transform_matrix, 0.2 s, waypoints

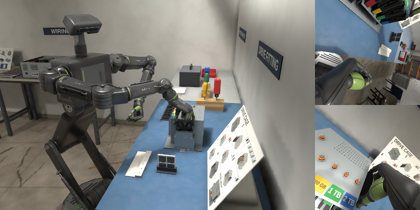R 592 122 143, 1 -1 -100, 93 35 1, 60, tips 14 -5 125, 15 95 126, 6 45 63, -10 43 56, -22 42 51. L 257 97 112, -1 -100 4, -53 5 85, 0, tips 15 -44 124, 21 -54 126, 4 -51 125, -13 -51 121, -28 -53 109. Base. Camera 1088 -865 676, -52 77 -37, 84 55 -3
right matrix: -0.355 0.935 0.013 0.592 0.935 0.355 -0.011 0.122 -0.015 0.008 -1.000 0.143; gripper: 0.060; thumb: 0.014 -0.005 0.125; index: 0.015 0.095 0.126; middle: 0.006 0.045 0.063; ring: -0.010 0.043 0.056; little: -0.022 0.042 0.051
left matrix: 0.846 -0.533 -0.014 0.257 0.011 0.045 -0.999 0.097 0.533 0.845 0.044 0.112; gripper: 0.000; thumb: 0.015 -0.044 0.124; index: 0.021 -0.054 0.126; middle: 0.004 -0.051 0.125; ring: -0.013 -0.051 0.121; little: -0.028 -0.053 0.109
base: 0.000 0.000 0.000

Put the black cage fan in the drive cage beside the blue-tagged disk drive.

right matrix: -0.355 0.935 0.015 0.593 0.935 0.355 -0.011 0.122 -0.015 0.010 -1.000 0.157; gripper: 0.058; thumb: 0.015 -0.003 0.126; index: 0.015 0.094 0.126; ring: -0.011 0.043 0.056; little: -0.022 0.042 0.050
left matrix: 0.846 -0.533 -0.014 0.257 0.012 0.046 -0.999 0.097 0.533 0.845 0.045 0.112; thumb: 0.015 -0.048 0.123; index: 0.021 -0.051 0.125; middle: 0.004 -0.050 0.125
